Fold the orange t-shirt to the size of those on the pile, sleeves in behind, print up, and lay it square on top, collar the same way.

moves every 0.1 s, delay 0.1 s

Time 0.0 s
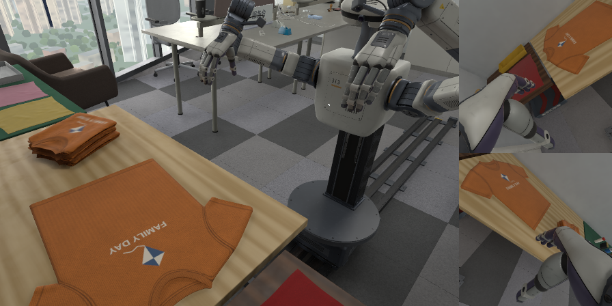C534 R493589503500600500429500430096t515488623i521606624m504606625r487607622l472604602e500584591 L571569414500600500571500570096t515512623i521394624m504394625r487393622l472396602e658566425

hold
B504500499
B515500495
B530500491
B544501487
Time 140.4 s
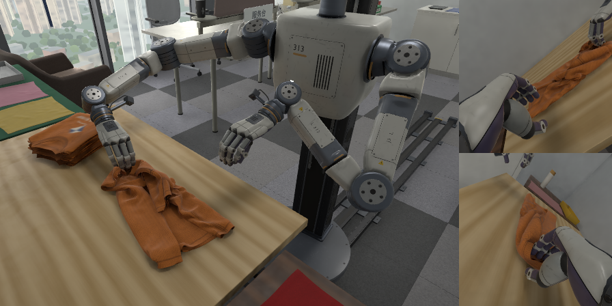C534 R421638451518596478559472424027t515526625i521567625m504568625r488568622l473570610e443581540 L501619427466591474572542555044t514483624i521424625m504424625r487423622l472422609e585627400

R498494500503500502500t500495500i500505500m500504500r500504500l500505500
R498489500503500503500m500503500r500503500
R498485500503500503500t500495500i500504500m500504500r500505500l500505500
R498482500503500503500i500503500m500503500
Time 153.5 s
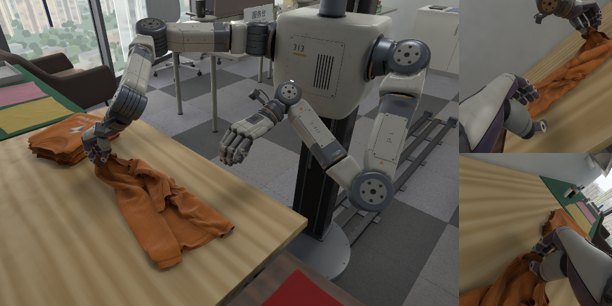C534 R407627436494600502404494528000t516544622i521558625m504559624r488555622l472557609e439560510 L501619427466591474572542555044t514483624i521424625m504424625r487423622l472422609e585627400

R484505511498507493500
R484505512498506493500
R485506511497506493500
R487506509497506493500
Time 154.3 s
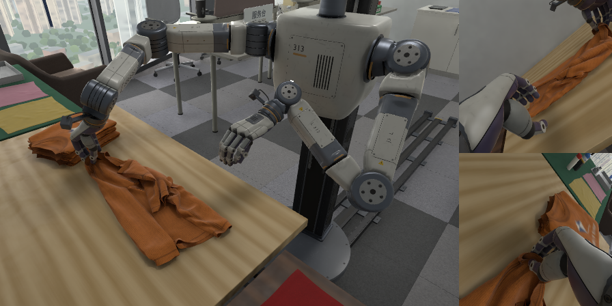C534 R397631444512599494411514544000t516544622i521558625m504559624r488555622l472557609e438562514 L501619427466591474572542555044t514483624i521424625m504424625r487423622l472422609e585627400

R493510505498504496500i499491497l500499500
R494510504498504496500
R496511503498504496500r500499500
R497511503498503497500
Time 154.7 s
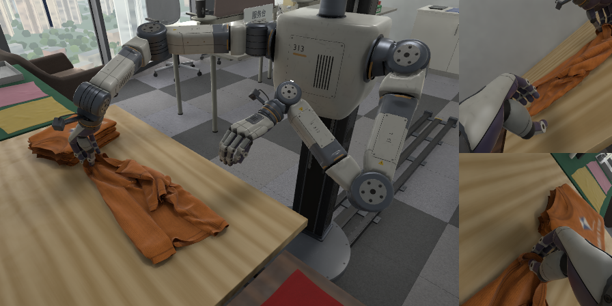C534 R395635446517598490415520548000t516544622i521558625m504559624r488555622l472556609e438564514 L501619427466591474572542555044t514483624i521424625m504424625r487423622l472422609e585627400

R498507501499502498500
hold
R500501500
hold
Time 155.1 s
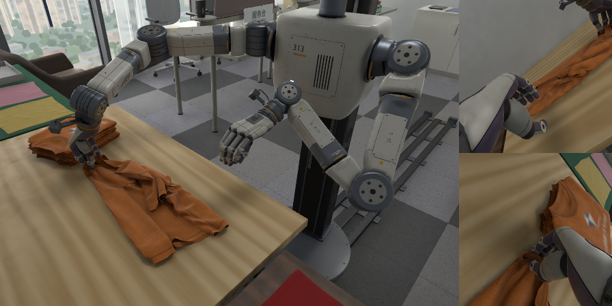C534 R394638446521597487417524551000t516543622i521558625m504559624r488554622l472556609e438566514 L501619427466591474572542555044t514483624i521424625m504424625r487423622l472422609e585627400

hold
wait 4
R499501501
R498502501t501508497i500492498
R498502502t500504499i500494499m500498500r500502500l500502500
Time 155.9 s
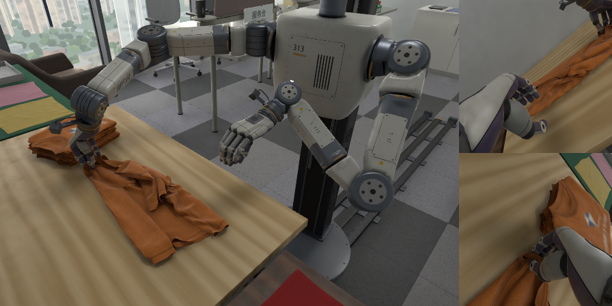C534 R394638447520597488417524551000t516543622i521558625m504559624r488554622l472556609e438566514 L501619427466591474572542555044t514483624i521424625m504424625r487423622l472422609e585627400

R498502502t499494501i500501499m500502500r500507500l500507501
Rt499488502i500505500m500505501r500509500l500508500
R499501501t499487502i500506500r500508500l500508500
R499500501t500488501i500508501m500506501r500508500l500508500
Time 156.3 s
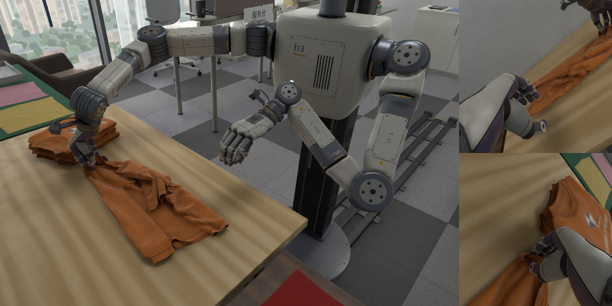C534 R393639447521597488417524551007t515538623i521559625m504561625r488560621l472562609e438566514 L501619427466591474572542555044t514483624i521424625m504424625r487423622l472422609e585627400

Rr500505500
Rt500497500
hold
hold
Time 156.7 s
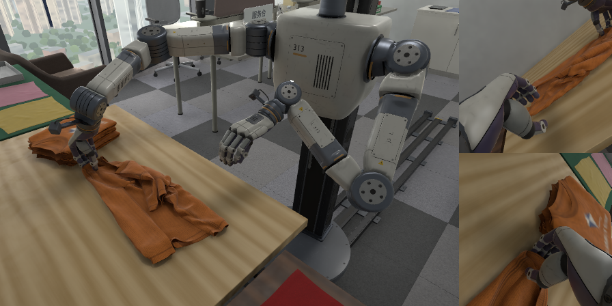C534 R393639448521597488417524551024t515527624i521566626m504566626r488567622l472569609e438566514 L501619427466591474572542555044t514483624i521424625m504424625r487423622l472422609e585627400

Rt500497500i500503500m500503500r500503500l500503500
R501495500501497502500
R501489500501495503500t500495500i500505500m500505500r500505500l500504500
R502481500502493504500l500503500e499488506
R502476500502493505500t500495500i500505500m500505500r500505500l500505500
R503475500502493505500t500496500
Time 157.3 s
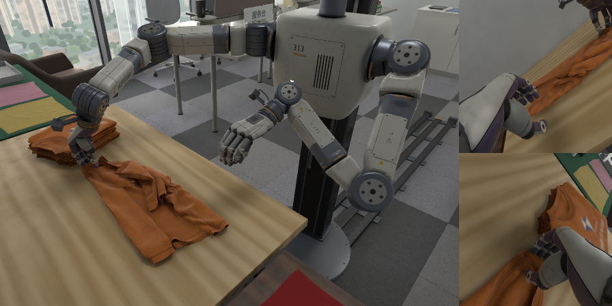C534 R393636448518598490414520546034t515523624i521571626m504571626r488572622l472574609e438564516 L501619427466591474572542555044t514483624i521424625m504424625r487423622l472422609e585627400

R504477500502493504500t500496500i500504500m500504500r500504500l500504500
R505481500502488504500t500497500
R506484499501484504500t500497500i500503500m500503500r500503500l500503500
R508487499500481504500
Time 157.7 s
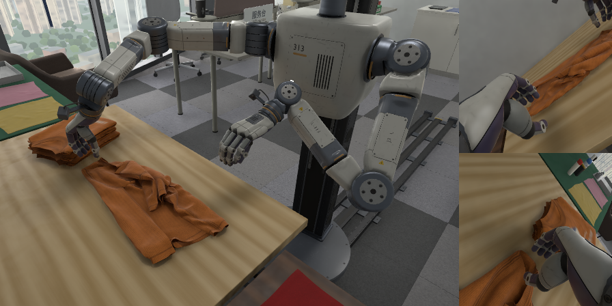C534 R394627448513599494409515539042t515519624i521576626m504575626r488576622l472578610e438560519 L501619427466591474572542555044t514483624i521424625m504424625r487423622l472422609e585627400

R510487498500480503500t500497500i500503500m500503500r500503500l500503500
R512488497500480503500
R513488496500480503500t500497500i500503500m501503500r500503500l500503500
R514489496500481503500e502495516
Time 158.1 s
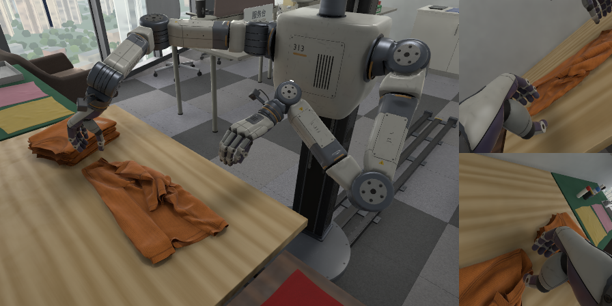C534 R397622447509600498402509515048t515516624i521579626m503578626r488579622l472581610e439559526 L501619427466591474572542555044t514483624i521424625m504424625r487423622l472422609e585627400

R515490496500480503500t501497500i500502500m500503500r500503500l500502500e502495515
R516492497500480503500e502498514
R516494496500480503500t500497500i500503500m500502500r500502500l500502500e502500514
R515496497500480504500t500498500i500502500e502501514
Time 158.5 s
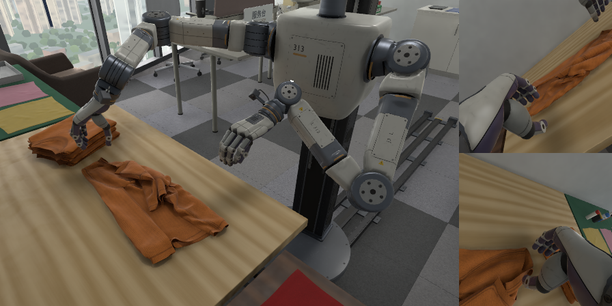C534 R403618446504600500401504485054t515512624i521581626m504582626r487582622l472584610e439557532 L501619427466591474572542555044t514483624i521424625m504424625r487423622l472422609e585627400

R514497496499481503500r500501500e503500514 Le500500500
R514499497500482501500
R513500497501482500500t500499500i500501500m500501500r500501500l500501500
R512499497501482499500
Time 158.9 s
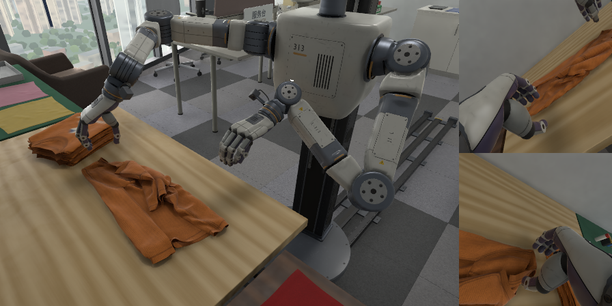C534 R409616444500600500408500460057t515511624i521583626m504583626r487584622l472586610e440558537 L501619427466591474572542555044t514483624i521424625m504424625r487423622l472422609e585627400

R512500497501482498500
R512500497501482498500
R512501497501482499500
R512501497501482499500
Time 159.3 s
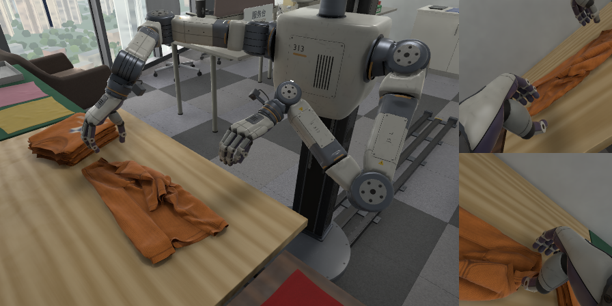C534 R413616443501600502419502441059t515510624i521584626m504584626r487584622l472587610e441558540 L501619427466591474572542555044t514483624i521424625m504424625r487423622l472422609e585627400

R512501496501482498500
R512500496501482498500
R512501497501482498500r500501500
R513501497502482499500
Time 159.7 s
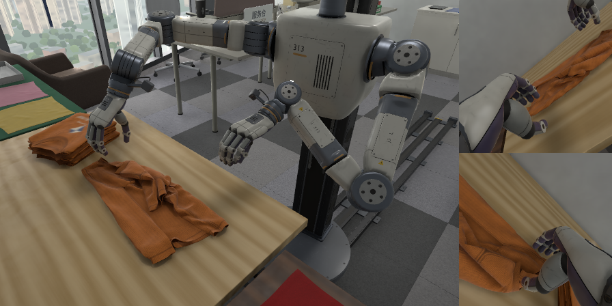C534 R418617442502600504438505421059t515510624i521584626m504584626r487584622l472587610e441559541 L501619427466591474572542555044t514483624i521424625m504424625r487423622l472422609e585627400

R512502497502482499500e500497499
R513502496501482499500
R511502497501484498500
R508502498501489499500
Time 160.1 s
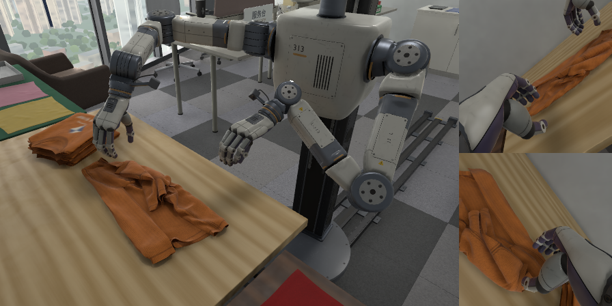C534 R423617441502600507457508410059t515510624i521584626m504584626r487585622l472587610e441558541 L501619427466591474572542555044t514483624i521424625m504424625r487423622l472422609e584627400

hold
hold
hold
R502503497501502499500t500501500m500499500r500498500l500498500
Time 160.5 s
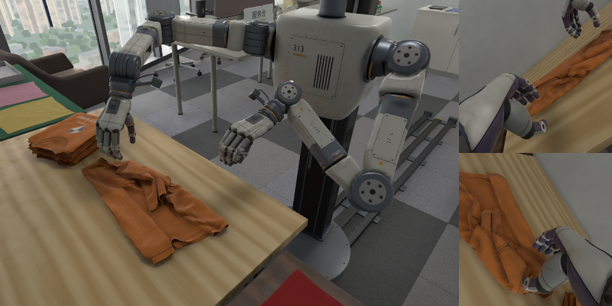C534 R425618440502600508469509405059t515510624i521584626m504584626r487585622l472587610e441558540 L501619427466591474572542555044t514483624i521424625m504424625r487423622l472422609e584627400

R505506494503503498500t500506500i500498500m500498499r500495500l500496500
R506509492504503498500t500504500i500496500m500496500r500496500
R506510492504503499500t500505500i500498500m500498500r500495500l500496500
R505511492504504499500i500496500m500496500
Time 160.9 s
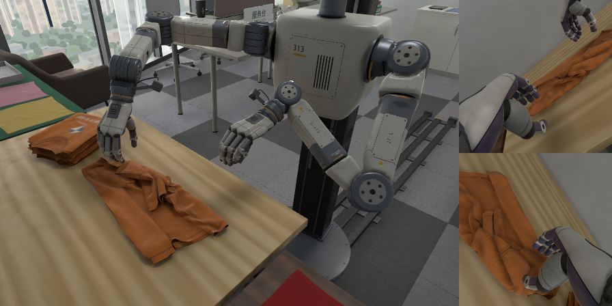C534 R427620438505599512466513407052t515514624i521581626m504581625r487581622l472583610e440558537 L501619427466591474572542555044t514483624i521424625m504424625r487423622l472422609e584627400

R505511493504504499500t500504500i500498500m500499500r500495500l500496500
R504512494504504498500t500509499i500495499m500497499r500497500
R504512495504504498500t500504500i500495500m500495500r500496500l500497500
R503512496504504499500t500502500i500495500l500497500
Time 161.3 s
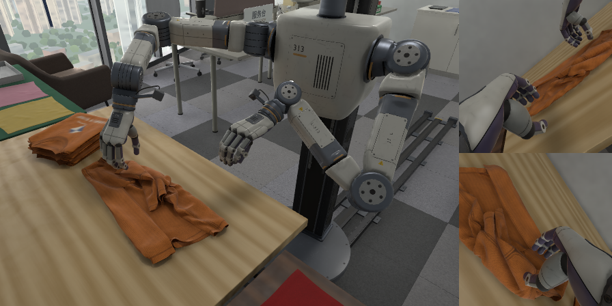C534 R429624436507598516462518409045t515518624i521578625m504579625r487576622l472579610e439558531 L501619427466591474572542555044t514483624i521424625m504424625r487423622l472422609e584627400

R503512496503503499500t500500501i500496500m500496500r500497500l500497500
R502514497503502499500t500504500i500498500m499500500
R502516498t500499500m499500500l500498500
R502518498502501499500t500505499i500497500m500498500e499503491
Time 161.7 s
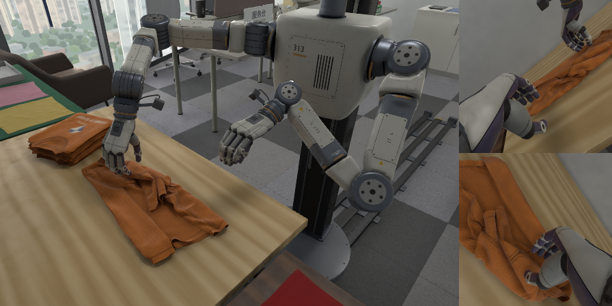C534 R430629434510597521458523412036t515522625i521573625m504574625r488573622l472576610e439559527 L501619427466591474572542555044t514483624i521424625m504424625r487423622l472422609e584627400

R501518499t500499500i501500500m501500500r500499500e499503491
R501515499501501499500t500505500i500498500m500499500e500501493 Le500500500
R501511500501501500500t500499500i499500500m500499500e500501496
R500506499t500499500i499500500m500498500e500501498
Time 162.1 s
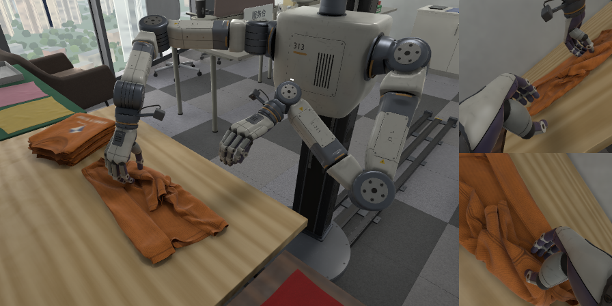C534 R430635434511597522457525413034t515523624i521572625m504573625r488572622l472574610e438560524 L501619427466591474572542555044t514483624i521424625m504424625r487423622l472422609e585626400

Re500500500
R500500500i501500500
Rr500497500l500496500
Rt500506499i500497500m500499500r500494500l500494500
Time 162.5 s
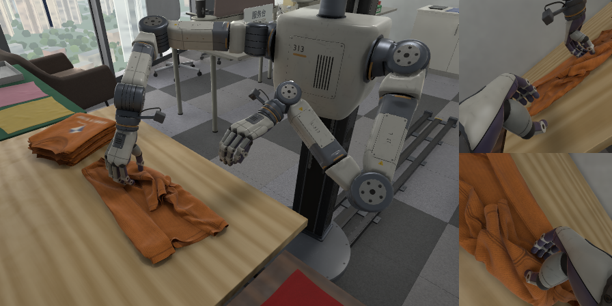C534 R430637434511597523457525413034t515523624i521572625m504572625r488572622l472574610e438561523 L501619427466591474572542555044t514483624i521424625m504424625r487423622l472422609e584627400

R500501500t501513497i500493498m500497499r500495500
Rt501517496i499491498m500495499
Rt501513497r500498500l500498500
Rt501508498i500495499m500496499r500498500l500497500
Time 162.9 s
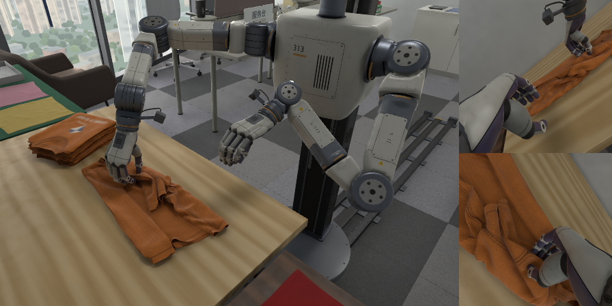C534 R430637434511597523457525413015t516536621i521564624m504568624r488567622l472569610e438561523 L501619427466591474572542555044t514483624i521424625m504424625r487423622l472422609e584627400

Rt500505499i500496500m500497500r500497500l500496500
R500500501m500497500r500497500
R501500501t500503500i500497500m500497500r500497500l500497500
Rt500503499i500497499m500496499r500496500l500497500
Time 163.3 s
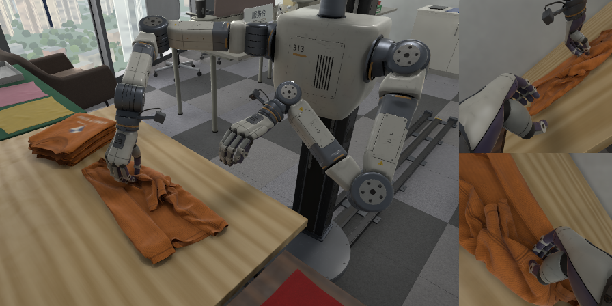C534 R431637434511597523457525413005t516542620i520560624m504564624r488563622l472565610e438561523 L501619427466591474572542555044t514483624i521424625m504424625r487423622l472422609e584627400

Rt500504499i500497499
R500501500i500497500r500497500l500497500
Rm500498500
Rt500504499i500496499r500498500
